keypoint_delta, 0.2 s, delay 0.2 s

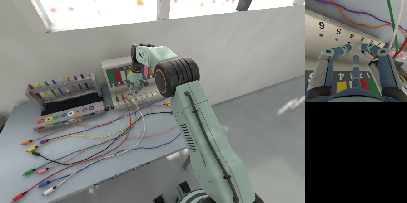R -126 531 586, -23 97 -9, -93 -25 -26, 29, tips 0 -22 147, 20 11 147, -19 11 147. Base. Camera 631, 0 73 69, 100 0 0

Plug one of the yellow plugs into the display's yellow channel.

R564491483547497515552519519t500502500i497499500m501499499 B500500500
